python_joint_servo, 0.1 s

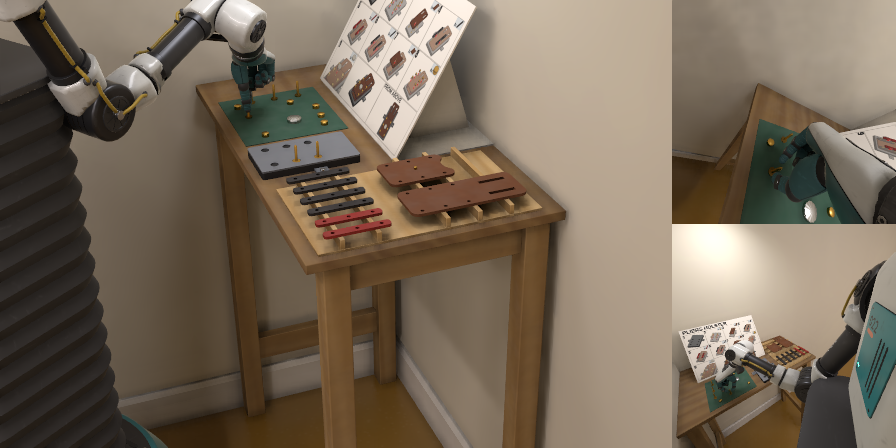R joints 20 -2 91 19 -80 -33, 530 -157 30, 0 0 -100, 82 58 0, 6, tips 15 32 124, 15 62 126, 6 44 74, -10 41 66, -22 39 59. Torso joints 438. Base. Camera -893 -1463 851, 69 53 -50, 60 -80 -4
arm.servo_j([0.351, -0.032, 1.592, 0.331, -1.401, -0.581])
arm.gripper.move(0.006)
arm.move_thumb(0.015, 0.032, 0.124)
arm.move_index(0.015, 0.062, 0.126)
arm.move_middle(0.006, 0.044, 0.074)
arm.move_ring(-0.010, 0.041, 0.066)
arm.move_little(-0.022, 0.039, 0.059)
torso.move(0.438)
base.move(0.000, 0.000, 0.000)

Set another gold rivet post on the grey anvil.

arm.servo_j([0.347, -0.031, 1.589, 0.331, -1.395, -0.583])
arm.move_thumb(0.015, 0.031, 0.124)
arm.move_index(0.015, 0.062, 0.125)
arm.move_little(-0.021, 0.039, 0.059)
